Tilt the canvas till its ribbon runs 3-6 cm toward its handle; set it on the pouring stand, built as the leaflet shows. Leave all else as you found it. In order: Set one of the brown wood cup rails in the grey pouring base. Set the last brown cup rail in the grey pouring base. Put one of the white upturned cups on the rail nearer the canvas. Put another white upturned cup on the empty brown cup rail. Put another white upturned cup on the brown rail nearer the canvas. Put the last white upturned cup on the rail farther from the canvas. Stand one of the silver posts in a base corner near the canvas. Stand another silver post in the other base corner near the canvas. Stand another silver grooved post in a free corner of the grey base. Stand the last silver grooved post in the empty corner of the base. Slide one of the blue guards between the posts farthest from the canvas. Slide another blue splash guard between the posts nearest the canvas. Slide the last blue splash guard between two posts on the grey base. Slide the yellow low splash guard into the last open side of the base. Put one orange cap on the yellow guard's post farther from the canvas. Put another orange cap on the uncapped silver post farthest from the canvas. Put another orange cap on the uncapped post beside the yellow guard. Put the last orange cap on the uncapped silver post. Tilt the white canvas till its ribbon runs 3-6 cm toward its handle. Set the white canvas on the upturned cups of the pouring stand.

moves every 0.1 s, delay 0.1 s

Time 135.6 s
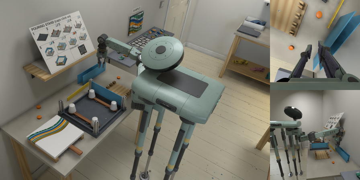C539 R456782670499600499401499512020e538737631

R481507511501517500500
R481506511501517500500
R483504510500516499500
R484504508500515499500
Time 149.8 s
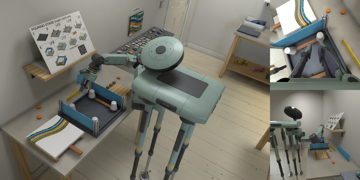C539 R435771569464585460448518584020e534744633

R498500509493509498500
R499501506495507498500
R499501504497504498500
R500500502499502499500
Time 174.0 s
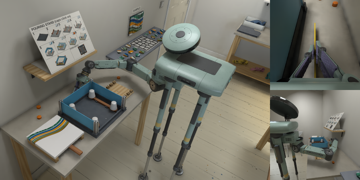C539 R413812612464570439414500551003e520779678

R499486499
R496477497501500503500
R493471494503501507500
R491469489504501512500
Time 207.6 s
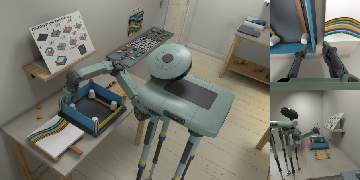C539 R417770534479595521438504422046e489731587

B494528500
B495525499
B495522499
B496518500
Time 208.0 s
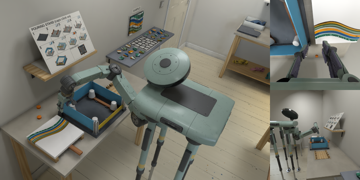C539 R412770522479595521438504422046e484731574

B497515500
B498511500
B498507500
hold
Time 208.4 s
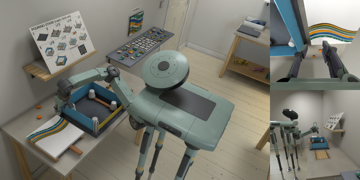C539 R409770516479595521438504422046e482731568

hold
hold
hold
hold
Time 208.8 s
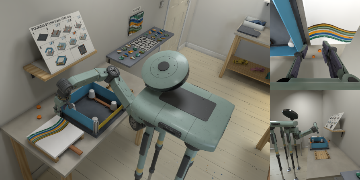C539 R409770515479595521438504422046e482731567

hold
R495504502500501500500
R488510504500502500500
R478517507501505500500
R469522511501508501500
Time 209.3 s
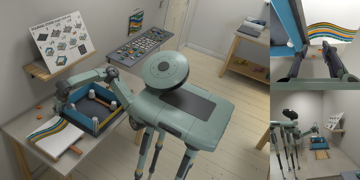C539 R407772516479595521437504423046e480732567

R463527514501509501500
R459530516501510501500
R458533515502511502500
R459535514503511502500
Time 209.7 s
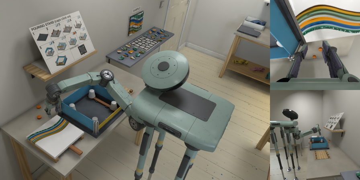C539 R391783521482595525427505432046e472737562

R462535513502510502500
R466533514500509502500
R468525521498509502500
R471516527496509501500
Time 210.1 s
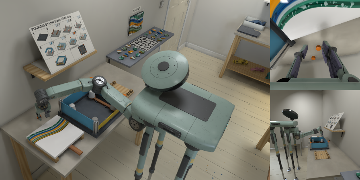C539 R375798527485594530417505444046e462746553

R476511528495507501500
R481510526494506501500
R488510517496504501500
R494510509
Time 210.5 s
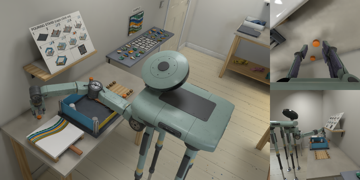C539 R364804538489596524411501454046e457752548

R498506503
R499502501500500500500
hold
hold
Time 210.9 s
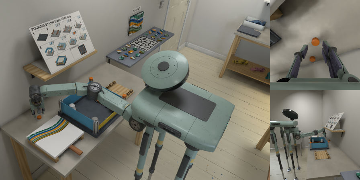C539 R362807541489597523411500455046e457754548

hold
hold
R500503500
R499508499
R499513499
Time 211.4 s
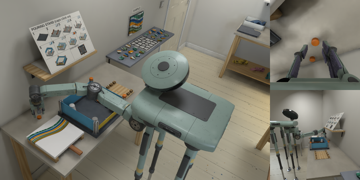C539 R362807540489597523411500455046e457754548

R499515500
R500513500
R500509500
R500504500
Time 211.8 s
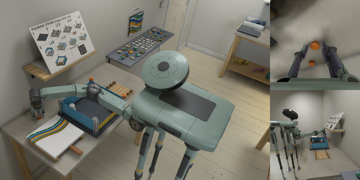C539 R362813540489597523411500455046e456757548

R500501500
R500500500500500500475
hold
hold
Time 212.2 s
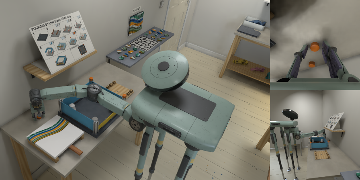C539 R362814540489597523411500455046e456757548

hold
hold
hold
hold
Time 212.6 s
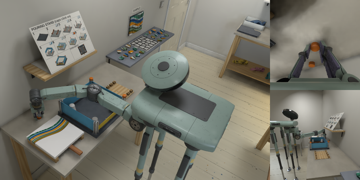C539 R362814540489597523411500455028e456757548

hold
R500500500500500501490
hold
hold
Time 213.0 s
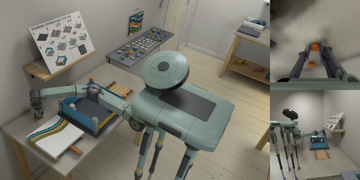C539 R362814540488597523411500455028e457757549

hold
hold
hold
R500493500
R501486499
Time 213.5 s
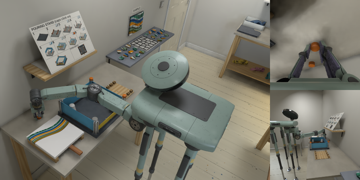C539 R362814540488597523411500455028e457757549

R505482496501499500500
R510483492502499500500
R518484488503499500500
R527485485503498500500
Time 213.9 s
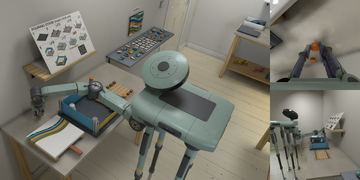C539 R365806538487596525411500454028e458753550

R534479486501497500500e519487522
R538472489499497499500
R543469491498496499500
R546471490498496499500
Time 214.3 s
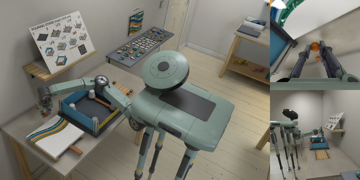C539 R380797532485595526413500450028e466747559

R549475488498496499500
R550480487499497498500
R551483486499497498500
R551485485499497498500
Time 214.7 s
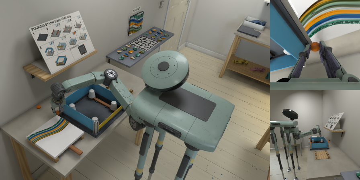C539 R402786528484596524416499445028e479739569

R551486484499497499500
R551486484499497499500
R552486484499497498500e523495511
R552486484499497498500
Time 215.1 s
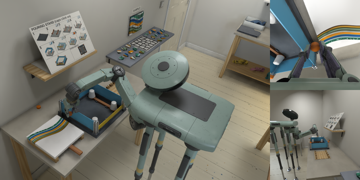C539 R424780521483596522419499441028e491734576

R552486484499496499500
R550487485499497499500
R551487485499497498500
R548489485500497498500
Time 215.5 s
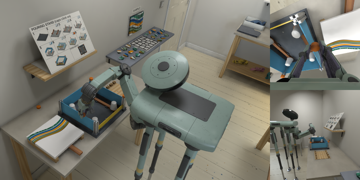C539 R447774515482596520423499437028e501732580

R541493487500497499500
R533498490499498499500
R521504493499499498500
R511507496
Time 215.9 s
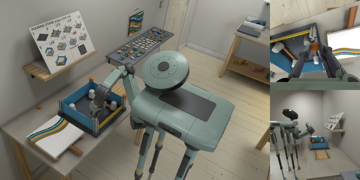C539 R464772511482596520425499434028e507730581

R504505498
R501502500
hold
hold
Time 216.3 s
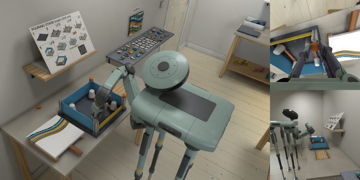C539 R466774510483597520425500434028e508730581

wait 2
R500504499
R500508499501500499500
R500509500
R500508500
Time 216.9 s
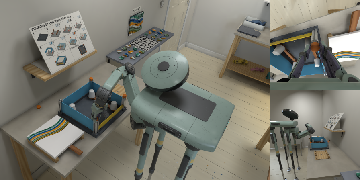C539 R466776510483597520425501434028e507730581

R500507500
R500507500
R500508500
R500509500
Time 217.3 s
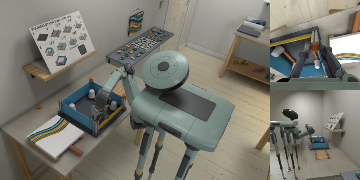C539 R466779510484597520425501434028e507731582

R500511500
R500513500
R500514500
hold
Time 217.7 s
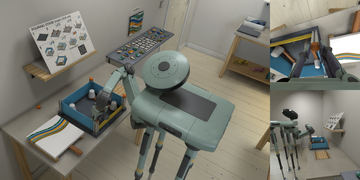C539 R466780510482596521425501434028e506731582

hold
R500510500
R500507500
R500503500
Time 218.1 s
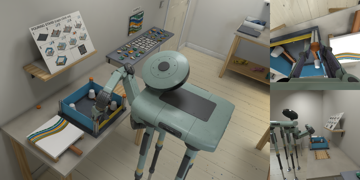C539 R466780510482596521425501434028e507731581

R500499500
R500497500
R500496500
R501497500
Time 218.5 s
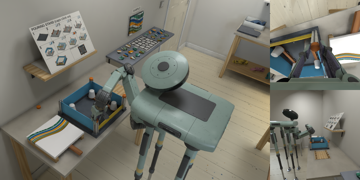C539 R465779510483596520425501434028e507731582

hold
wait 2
R500501500
R500503500
R500503500
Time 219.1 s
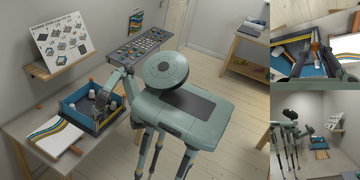C539 R466779510483596520425501434028e507731582

R500502500500500500518
hold
hold
hold
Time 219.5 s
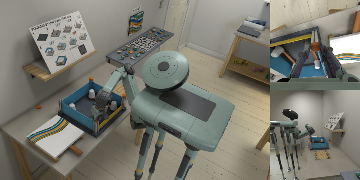C539 R466780510483596520425501434033e507731582

hold
hold
R500499500
R500494500
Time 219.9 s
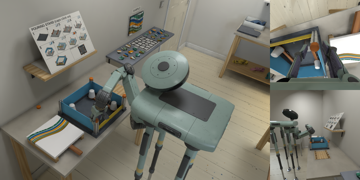C539 R466780510483596520425501434046e507731582

R500487500
R500481500
R497478501
R487484504
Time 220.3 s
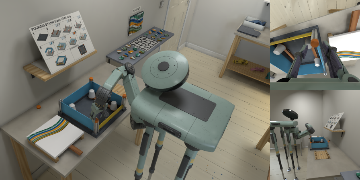C539 R465773510483596520425501434046e507730581

R476493507502500501500
R464503511503500502500
R455509514503500504500
R450513516503500504500
